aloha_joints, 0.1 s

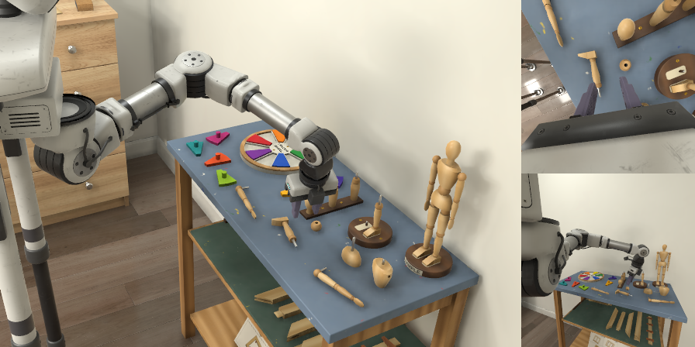R joints -41 103 100 97 89 92 -151, 767 8 87, 1 30 -95, 99 10 4, 41. Torso joints 634. Base. Camera 360 -1217 993, 20 82 -53, 98 -21 4
[-0.718, 1.790, 1.754, 1.701, 1.561, 1.611, -2.633, 0.37, 0.634, 0.000, 0.000, 0.000]

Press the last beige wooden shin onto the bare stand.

[-0.657, 1.815, 1.815, 1.733, 1.571, 1.690, -2.684, 0.37, 0.634, 0.000, 0.000, 0.000]
